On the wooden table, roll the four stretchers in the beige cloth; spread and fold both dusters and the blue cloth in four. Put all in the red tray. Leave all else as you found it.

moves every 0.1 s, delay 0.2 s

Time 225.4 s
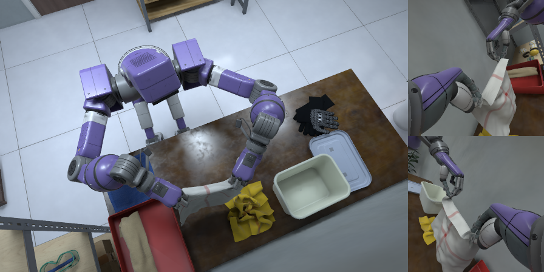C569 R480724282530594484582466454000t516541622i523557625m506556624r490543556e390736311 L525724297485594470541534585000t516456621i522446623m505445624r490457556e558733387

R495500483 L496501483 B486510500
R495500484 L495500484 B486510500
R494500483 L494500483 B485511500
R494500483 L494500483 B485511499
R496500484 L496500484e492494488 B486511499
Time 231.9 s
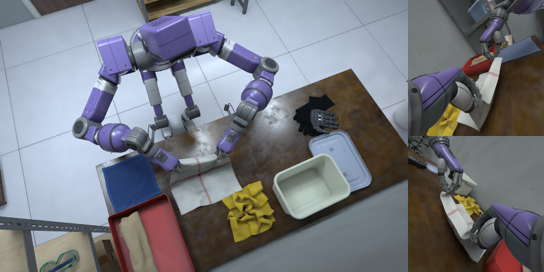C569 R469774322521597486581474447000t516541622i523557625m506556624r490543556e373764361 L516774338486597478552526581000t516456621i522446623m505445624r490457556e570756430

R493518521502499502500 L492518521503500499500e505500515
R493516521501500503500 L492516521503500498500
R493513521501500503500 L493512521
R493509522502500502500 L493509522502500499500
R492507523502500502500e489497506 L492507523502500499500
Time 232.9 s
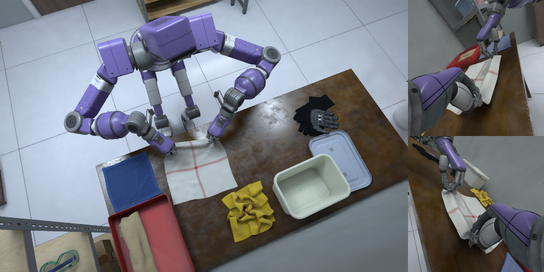C569 R461786345514599490583483446000t516541622i523557625m506556624r490543556e362766368 L508786361491598485553518583000t516456621i522446623m505445624r490457556e573756445

R500507503502500503500 L498508503504501498500
R501508500503500504500 L499508500504500497500
R501510498503500505500 L500510498504500497500
R501512498503500504500 L500512498504500497500
R502512498503500504500 L500512497504500497500
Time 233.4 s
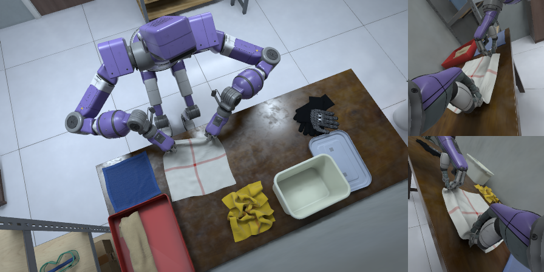C569 R460790347508600495583490446000t516541622i523557625m506556624r490543556e364767368 L507790364495600491554510584000t516456621i522446623m505445624r490457556e573757442

R501510498502500503500 L500510497504500498500
R501507498501500503500 L500507498503500499500
R500504499 L501504499501500499500
hold
hold
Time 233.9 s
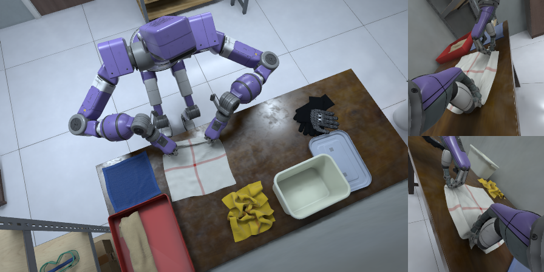C569 R461795346503600498584497446000t516541622i523556625m506556624r490543556e367768366 L508795363498600497554504584000t516456621i522446623m505445624r490457556e571759439

hold
R500502500 L500501500
R500503500 L500503500i500502500
R499504501t500504499i500497499m500498499r500499502 L501504502t500499500i501500500m501501499r500501502
R497503502t499497501i501501500m500502500r500499505 L502503503t500506502i501496501m501497500r500502506
R496502502t499489502i501508501m500508501r500497507 L502502503t499514503i501490502m501491501r500501507
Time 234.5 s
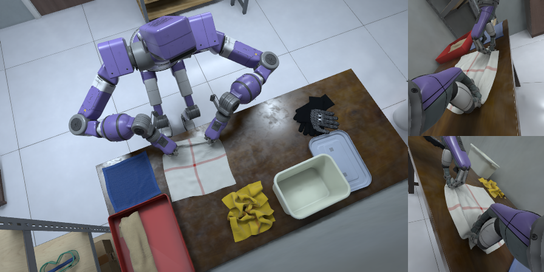C569 R461796347503600498584497446000t516541622i523556625m506556624r490543556e367769367 L508795363498600497554504584000t516456621i523446624m506445624r490457556e571759439

R497501502t499492502i500505501m500505501r500498507 L502501503t499511503i500493502m500495502r500500507
R498501502t499486501i500509500m500508500r500499505 L502501503t499512501i500488501m500490501r500501505
R497501502t500491501i500502500m500502500r500500503 L502501503t500506501i500494501m500496501
R497501502t500485501i500506500m500506500 L502501503t500512501i500491500m500493500
R497501502t500490501i500502500m500502500 L502501503t500508501i500499500m500499500
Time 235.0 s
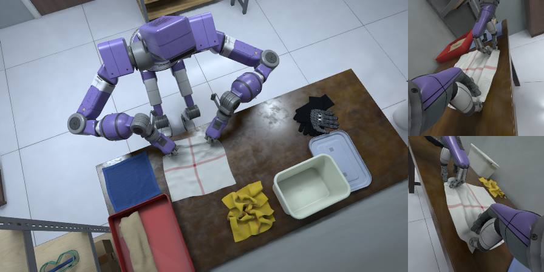C569 R459796348503600498584497446021t515529624i524565625m506565625r490540566e365768368 L509796365498600497554504584021t515469624i523433626m506434626r490460566e572759442

R497502502t500486500i500507500m500507500 L502501502t500514500i500495499m500495499
R497502502t500492500i500503500m500503500 L502501502t500509500i501500500m500499500
R497502502t501488499i500507500m500507500 L502501503t500513500i500494500m500494500
R497502502t501492500i500503500m500503500 L502501503i500497500m500496500
R497501502t501489500i500507500m500507500 L501501503t501512500i500493500m500493500
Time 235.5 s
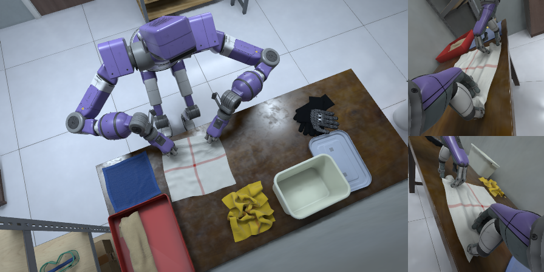C569 R458796348502600498584497445039t515517624i524571626m506572625r490540566e363768369 L510796366498600497554504584038t515481624i524429626m506429625r490460566e573758443

R497501502 L501501503m500495500
hold
Rt499498500 Lt500503500
Rt499500500i500499500m500499500 Lt499501500
Rt499509500i500496499m500497499r500500499 Lt499495500i500503500m500502500
R500501500t499516499i500493499m500494499r500500497 Lt499488500i499505500m500505499r500499498
R500498500t500517499i499493499m500494499 L501498500t500483498i499507499m500507498r500500497
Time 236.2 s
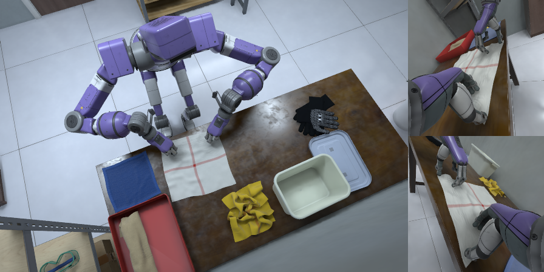C569 R457796349502600498584497445053t516510624i524578625m506578625r490540566e362767369 L510796367498600497554504584053t516490624i524422625m507422625r490460566e573758444

R501494499t499499501i500504501m500503501r500500501 L501494499t500486499i499506499m500506499r500500497
R501488498 L501488498t500493499i500505499m500504499r500500497
R501488498 L500488498t499510501i501493500m500493501r500500503
L500493499i501491501
R500498500 Lt500509501
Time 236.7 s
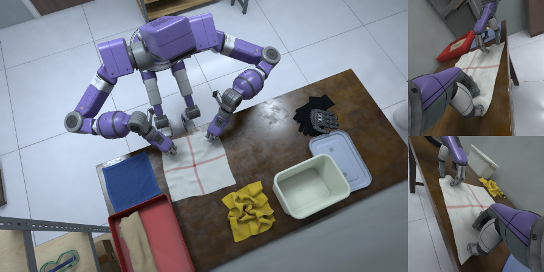C569 R457793349503600498584497446045t515517625i524577626m506577625r490540565e363766368 L511792366498600497554504584029t515474623i523430624m506430624r490460562e573756444

hold
R500500500
B506500500
B518500500
B531500500
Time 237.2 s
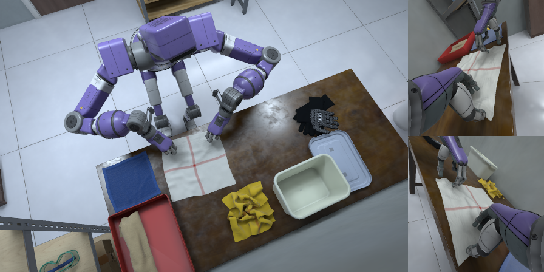C569 R457792349503600498584497446047t515516625i524578626m506578625r490540566e363766367 L511791366498600497554504584048t515485624i524421626m507422625r490460566e573756443

B534500500
B525500500
hold
hold
hold
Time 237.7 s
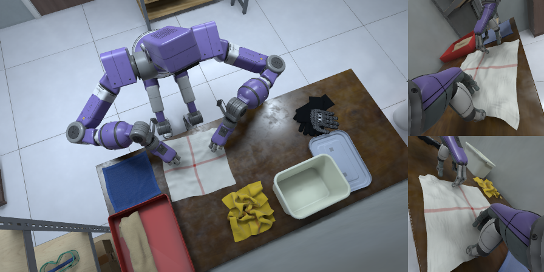C569 R461792335502600498584497446047t515516625i524578626m506578625r490540566e367766355 L515792353498600497554503584048t515485624i524421626m507422625r490460566e577756431

hold
hold
hold
hold
R503496496500497500500 L495497502500503500500
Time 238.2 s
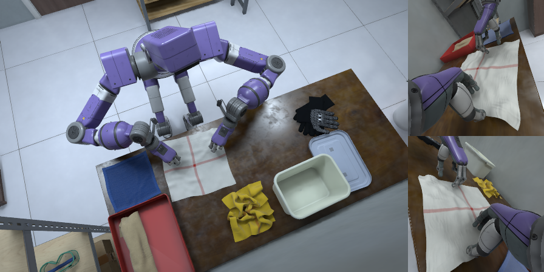C569 R461792337503600498584497446047t515516625i524578626m506578625r490540566e367766356 L515792354498600497554504584048t515485624i524421626m507422625r490460566e577756432

R507493491500494500500 L489495505500506500500
R512490485500490500500 L482492507500510500500
R515489482500488500500 L479491508501512500500
R517490480500487500500 L477493508501513500500
R519494479501486500500 L477496507501512500500
